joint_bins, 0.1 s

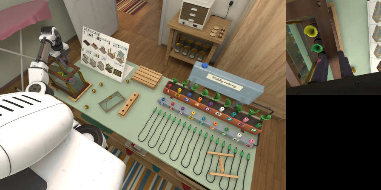R joints -84 101 83 52 -94 -102 121, 598 556 198, 0 0 -100, 100 -1 0, 23. Torso joints 608. Base. Camera 203 -257 916, 49 27 -83, 50 -87 1

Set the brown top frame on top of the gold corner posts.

128 128 128 129 128 128 128 0 128 128 128 128
